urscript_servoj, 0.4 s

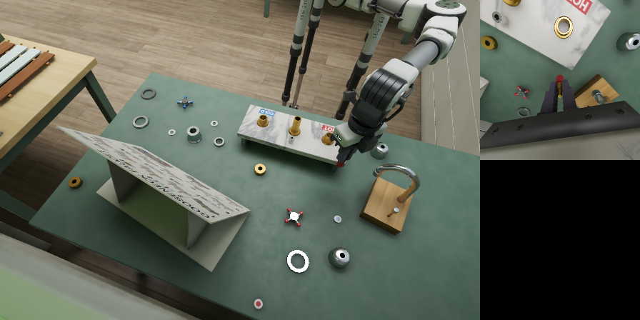R joints -56 100 89 75 81 93 111, 820 187 138, 1 0 -100, -75 66 -1, 11. Torso joints 591. Base. Camera 1284 115 719, -48 -24 -84, -44 90 0
servoj([-0.9781, 1.7390, 1.5475, 1.3164, 1.4204, 1.6237, 1.9444])
rq_move(230)
set_torso([0.591])
set_base([0.000, 0.000, 0.0000])

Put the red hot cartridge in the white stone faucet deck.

servoj([-1.1148, 1.8074, 1.4864, 1.6255, 1.3306, 1.6381, 1.4634])
rq_move(255)
set_base([0.000, 0.000, -0.0001])
